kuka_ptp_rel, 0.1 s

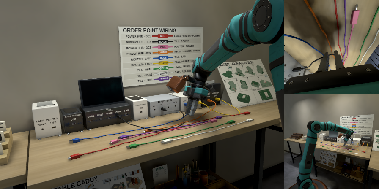R joints 16 16 94 19 81 -122, 755 -117 43, -8 36 -93, -98 -20 0, 18. Camera -97 413 330, 93 -32 -19, -34 -94 -5

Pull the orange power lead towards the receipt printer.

PTP_REL {A1 -0.34, A2 -0.02, A3 0.62, A4 -0.82, A5 -1.23, A6 0.32}
